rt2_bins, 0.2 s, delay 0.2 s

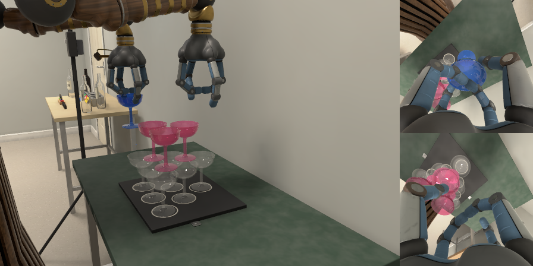R 527 -118 335, 0 0 -100, 0 -100 0, 115, tips 0 -67 179, 8 0 149, 0 67 179, -8 0 148. L 397 196 307, 1 0 -100, -13 99 0, 82, tips 0 50 178, 8 0 148, 0 -51 180, -8 0 149. Base. Camera 78 -973 486, 44 86 -26, 89 -46 -1

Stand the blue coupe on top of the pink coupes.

0 138 96 122 128 128 128 106 128 128 128 128 128 128 128 128 128 128 128 128 134 96 147 128 128 128 167 128 128 128 128 128 128 128 128 128 128 128 128 128 128 128
